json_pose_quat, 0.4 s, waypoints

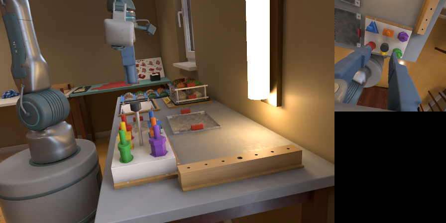R 308 -224 261, -2 -1 -100, -22 -98 2, 47. Base. Camera 197 -886 336, 28 92 -26, 94 -32 -11
{"arm": {"position": [0.308, -0.224, 0.261], "rotation": [0.008, 0.994, -0.111, -0.010], "gripper": 0.047}, "base": [0.000, 0.000, 0.000]}

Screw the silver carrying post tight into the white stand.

{"arm": {"position": [0.308, -0.224, 0.263], "rotation": [0.007, 0.994, -0.111, -0.011]}}
